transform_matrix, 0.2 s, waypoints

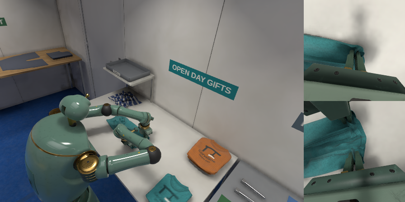R 493 -88 20, 46 1 -89, -2 -100 -1, 7. L 608 -89 16, 10 1 -100, 0 -100 -1, 7. Base. Camera -6 -804 997, 56 61 -56, 76 -65 5
right matrix: 0.888 -0.016 0.459 0.493 -0.021 -1.000 0.006 -0.088 0.459 -0.015 -0.888 0.020; gripper: 0.007
left matrix: 0.995 0.002 0.098 0.608 0.001 -1.000 0.010 -0.089 0.098 -0.010 -0.995 0.016; gripper: 0.007
base: 0.000 0.000 0.000

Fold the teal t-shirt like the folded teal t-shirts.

right matrix: 0.889 -0.016 0.457 0.493 -0.021 -1.000 0.007 -0.088 0.457 -0.016 -0.889 0.018; gripper: 0.008
left matrix: 0.995 0.003 0.096 0.610 0.002 -1.000 0.011 -0.087 0.096 -0.011 -0.995 0.014; gripper: 0.008
